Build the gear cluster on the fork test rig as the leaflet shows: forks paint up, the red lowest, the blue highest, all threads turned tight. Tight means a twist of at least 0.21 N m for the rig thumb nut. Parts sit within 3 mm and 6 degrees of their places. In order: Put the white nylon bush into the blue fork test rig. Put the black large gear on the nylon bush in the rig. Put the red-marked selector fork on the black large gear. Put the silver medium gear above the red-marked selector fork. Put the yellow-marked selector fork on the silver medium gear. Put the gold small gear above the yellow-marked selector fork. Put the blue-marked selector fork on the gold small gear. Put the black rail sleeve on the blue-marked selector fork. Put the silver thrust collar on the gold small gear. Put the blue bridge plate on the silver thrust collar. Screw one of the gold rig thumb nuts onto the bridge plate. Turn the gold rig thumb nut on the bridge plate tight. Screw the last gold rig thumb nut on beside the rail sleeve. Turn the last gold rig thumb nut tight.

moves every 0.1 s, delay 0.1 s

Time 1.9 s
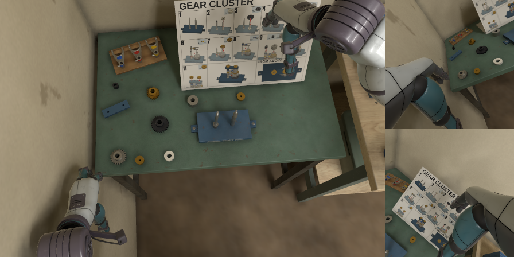C571 R551669362500600501474499597119t521486652i530630654m506630655e654660289 L438717273500600500526500403119t521513652i530370654m506370654e455725154

hold
Ri499500500m500498500
Ri497500500m500476498
Ri494500500m501446482
Ri493500499m502434454
Rm502453449
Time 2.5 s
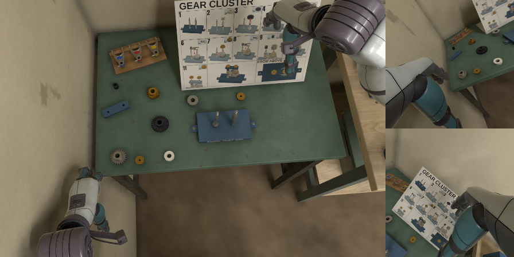C571 R551669362500600501474499597108t521486652i527630653m506601650e654660289 L438717273500600500526500403119t521513652i530370654m506370654e455725154

Rm502480464
hold
Rm500498492
Rm500500494
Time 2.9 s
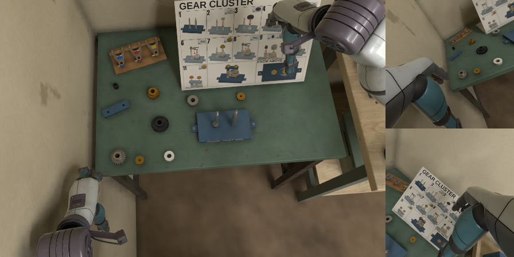C571 R551669362500600501474499596083t521486652i522626654m508555599e654660289 L438717273500600500526500403119t521513652i530370654m506370654e455725154

Re504493501
Re510482503
Re514473504
Re514471503
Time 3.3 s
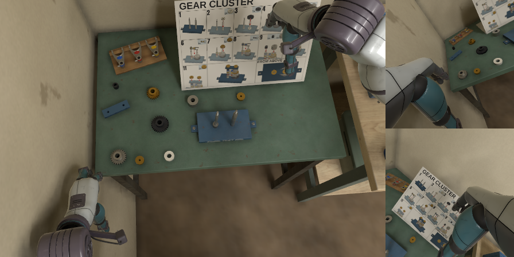C571 R551669362500600501474499596083t521486652i522625654m508555593e656657290 L438717273500600500526500403119t521513652i530370654m506370654e455725154

Re513471503
Re512471503
Re511472502
Re510473501
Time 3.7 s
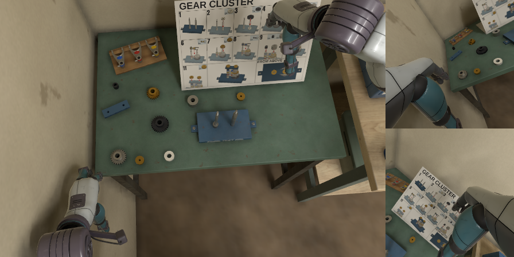C571 R551669362500600501474499596083t521486652i522625654m508555593e661645291 L438717273500600500526500403119t521513652i530370654m506370654e455725153

R501498500
hold
hold
hold
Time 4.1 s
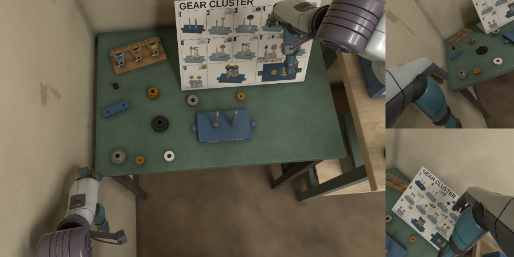C571 R551669361500600501474499596083t521486652i522625654m508555593e663638292 L438717273500600500526500403119t521513652i530370654m506370654e455725153

R492506495500503501500t500502501i499497501
R484514489500505502500t500505501i499494500
R477522483499507503500t500509501i500491500e487512504
R474525480499508503500t500511501i500491499e485514504
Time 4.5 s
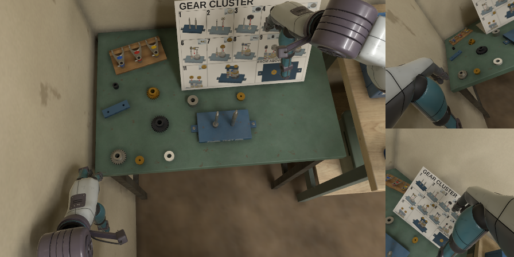C571 R548671359498600501477499597079t521488652i521621655m508555593e661640292 L438717273500600500526500403119t521513652i530370654m506370654e455725153

R471527479499509504500t500511501e481517504
R471527478500509504500t500507499i500495499e479519503
R471528478500509504500t500504499i500493500e478520503
R471529477500509504500t500506499i500490496
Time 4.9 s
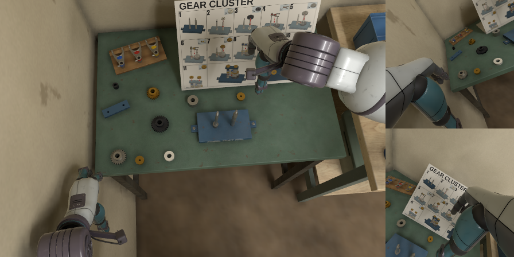C571 R536682351492600500489499599061t522501654i521611654m508555593e654647294 L438717273500600500526500403119t521513652i530370654m506370654e455725154

R471529477500509503500t500509500i501489490
R470528478500509503500t500509498i502490485
R470528477500509504500t501510492i503492485
R471529477500509504500t502511484i502492491e473522498
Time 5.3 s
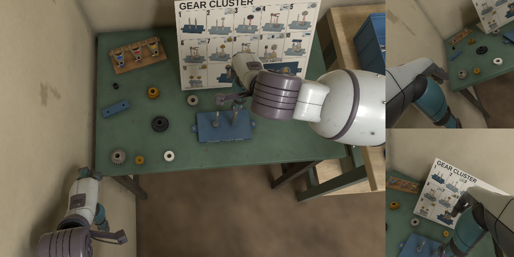C571 R524694342487599501503499600044t522510653i523596644m508555593e644656294 L438717273500600500526500403119t521513652i530370654m506370654e455725154

R471528477501509504500t502510482i501497496e472521498
R471527478501509504500t501508488i501497499e471522496
R471530477500509503500t500504495e470525495
R471528477501508503500t500503499e469524493
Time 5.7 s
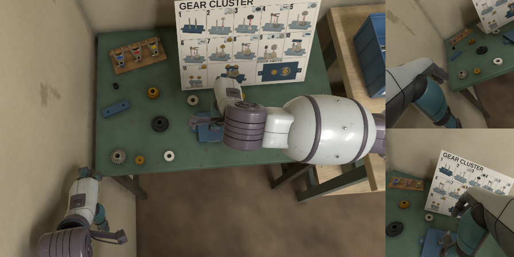C571 R511706332481598503516500599027t524524635i525590635m508555593e632666293 L438717273500600500526500403119t521513652i530370654m506370654e455725154

R470528477501508503500i500499500e468524492
R470528477501509504500e468524490
R471529477501509504500t500502499i500499500e467524488
R471528476502509504500i499500500e467524487
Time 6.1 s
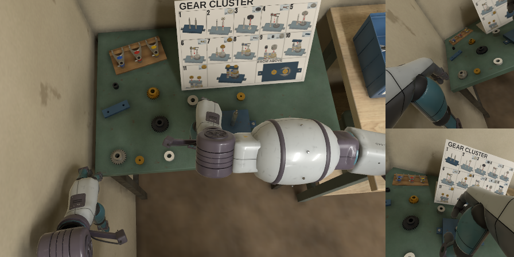C571 R499717323477597507528500596024t524527634i525588635m508555593e619676290 L438717273500600500526500403119t521513652i530370654m506370654e455725154

R471528476502509504500t500501500e466523485
R471529476502509504500i500501500e466522484
R473526479502508503500
R475524480502508503500
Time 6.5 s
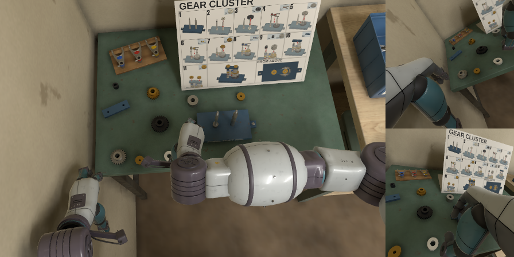C571 R486729314472595512541500591022t524529633i525588635m508555593e605685284 L438717273500600500526500403119t521513652i530370654m506370654e455725154

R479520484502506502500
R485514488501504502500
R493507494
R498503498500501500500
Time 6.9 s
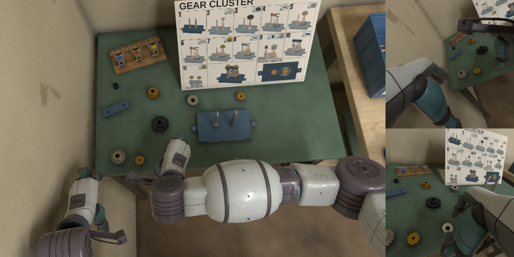C571 R477737307470594517549500587022t524529633i525588635m508555593e595692278 L438717273500600500526500403119t521513652i530370654m506370654e455725154

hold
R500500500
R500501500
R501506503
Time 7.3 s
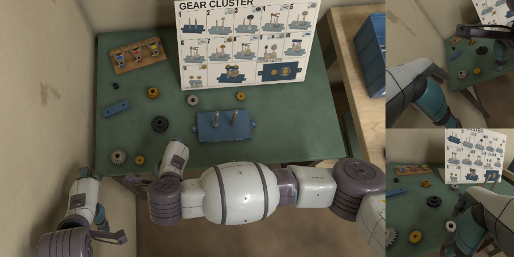C571 R477738307471594517549500587022t524529633i525588635m508555593e594692277 L438717273500600500526500403119t521513652i530370654m506370654e455725154

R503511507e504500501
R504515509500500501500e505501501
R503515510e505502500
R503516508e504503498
